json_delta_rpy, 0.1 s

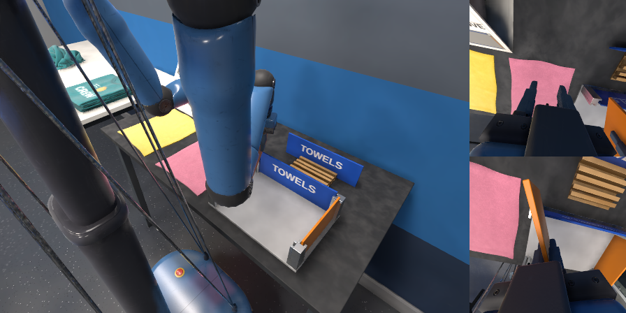R 391 -58 979, 5 0 -100, 43 -90 2, 10. L 508 169 987, 0 0 -100, 1 -100 0, 42. Base. Camera -157 -479 1502, 55 54 -64, 69 -72 -1

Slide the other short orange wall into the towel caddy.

{"right": {"position": {"x": -15.6, "y": 11.0, "z": 0.2}, "rotation": {"roll": 0.0, "pitch": -0.3, "yaw": -5.9}, "grip": 0.00}}
